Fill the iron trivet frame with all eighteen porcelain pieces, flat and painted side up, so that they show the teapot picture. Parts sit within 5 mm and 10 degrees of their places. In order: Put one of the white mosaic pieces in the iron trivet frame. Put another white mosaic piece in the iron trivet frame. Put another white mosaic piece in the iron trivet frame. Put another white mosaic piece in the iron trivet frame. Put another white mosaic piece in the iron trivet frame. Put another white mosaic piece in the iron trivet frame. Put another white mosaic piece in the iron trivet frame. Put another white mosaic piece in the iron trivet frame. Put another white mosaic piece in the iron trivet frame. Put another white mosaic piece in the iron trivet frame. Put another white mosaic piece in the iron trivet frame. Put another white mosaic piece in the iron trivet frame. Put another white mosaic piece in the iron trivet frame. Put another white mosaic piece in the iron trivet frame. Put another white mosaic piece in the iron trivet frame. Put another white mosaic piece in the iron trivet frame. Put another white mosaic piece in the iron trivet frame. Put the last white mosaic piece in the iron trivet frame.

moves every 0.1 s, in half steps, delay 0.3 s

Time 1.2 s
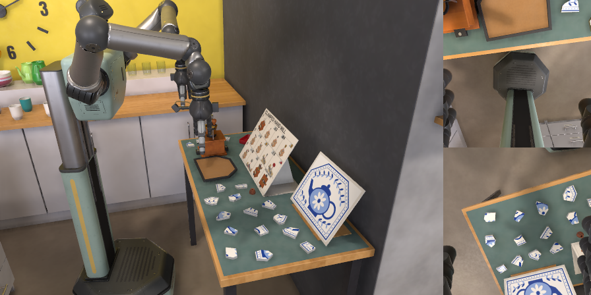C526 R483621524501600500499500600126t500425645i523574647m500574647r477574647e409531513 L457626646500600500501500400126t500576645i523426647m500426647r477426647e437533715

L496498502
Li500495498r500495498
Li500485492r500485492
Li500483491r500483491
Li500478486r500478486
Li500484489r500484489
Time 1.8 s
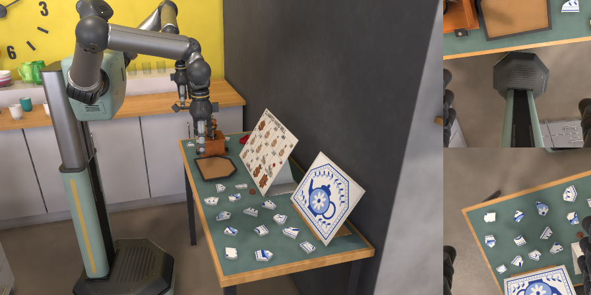C526 R483621524501600500499500600126t500425645i523574647m500574647r477574647e409531513 L457626646500600500501500400126t500576645i523425646m500426647r477425646e437533715

hold
Li500495496r500495496
hold
hold
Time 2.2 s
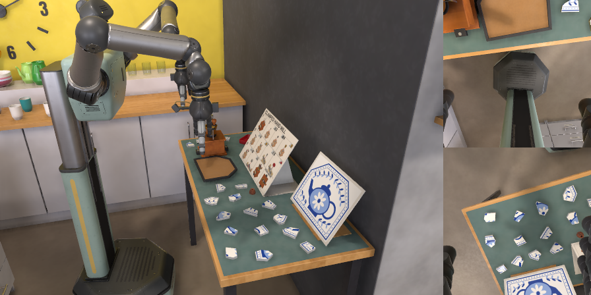C526 R483621524501600500499500600126t500425645i523574647m500574647r477574647e409531513 L457626646500600500501500400126t500576645i523402633m500426647r477402633e437533715

Ri500506498r500506498
Ri500516492r500516492
Ri500516491r500516491
Ri500522485r500522485
Ri500516489r500516489
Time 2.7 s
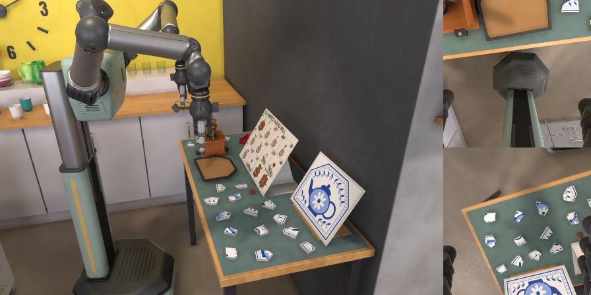C526 R483621524501600500499500600126t500425645i523575646m500574647r477575646e409531513 L457626646500600500501500400126t500576645i523397629m500426647r477397629e437533715

Ri500512491r500512491
hold
Ri500501499r500501499
Ri500502498r500502498 B501499501
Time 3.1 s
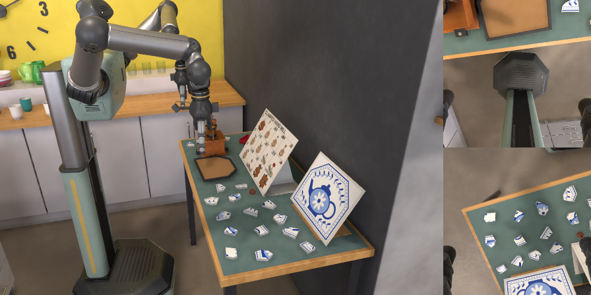C526 R483621524501600500499500600126t500424645i523598633m500574647r477598633e409531513 L457626646500600500501500400126t500576645i523397629m500426647r477397629e437533715

B506495510
B514487526
B524478542
B532471554
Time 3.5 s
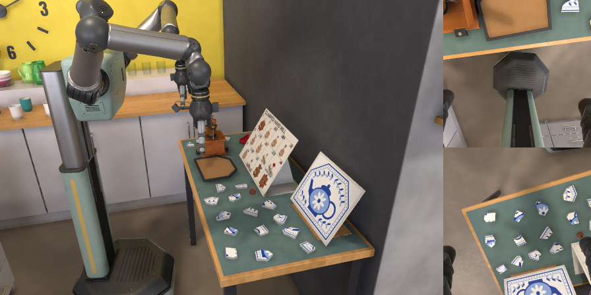C526 R483621525501600500499500600126t500424645i523601631m500574647r477601631e409531513 L457626646500600500501500400126t500576645i523397629m500426647r477397629e437533715

B537467563
B539465568
B539466567
B535470560
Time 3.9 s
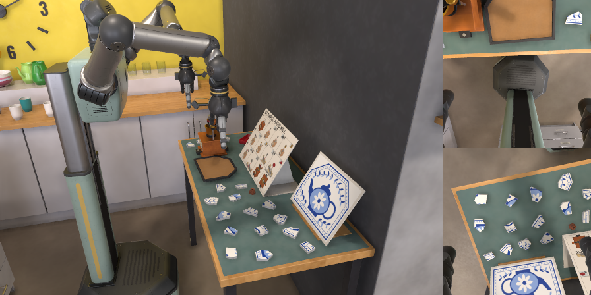C526 R499620531501600500490500600126t500424645i523601631m500574647r477601631e432531512 L462626649501600500510500401126t500576645i523397629m500426647r477397629e436533715

B529474552
B521481538
B512490521
hold
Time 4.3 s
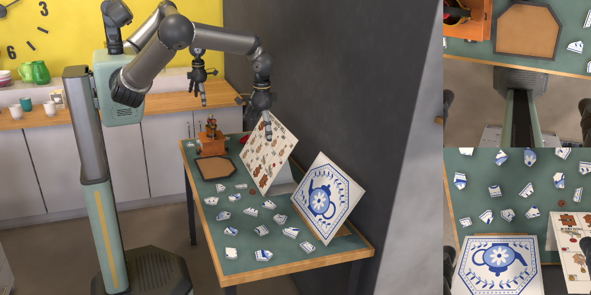C526 R538622548500600500469500595126t500424645i523601631m500574647r477601631e470531515 L476626656500600500531500405126t500576645i523397629m500426647r477397629e435533716

hold
hold
hold
hold
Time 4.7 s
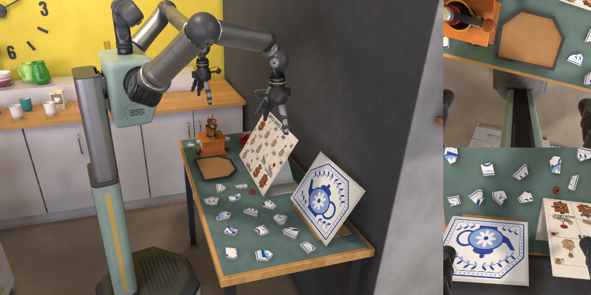C526 R549622557500600500462500592126t500424645i523601631m500574647r477601631e484531518 L480626660500600500538500408126t500576645i523397629m500426647r477397629e433533717

hold
hold
hold
hold
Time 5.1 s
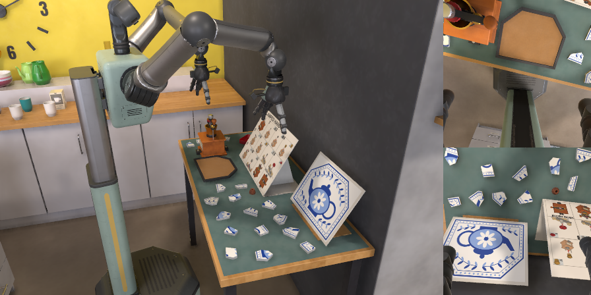C526 R548621557501600500462500592126t500424645i523601630m500574647r477601630e484531519 L479626660500600500538500408126t500576645i523397629m500426647r477397629e434533716

hold
hold
R501498498
R500496492501502498500
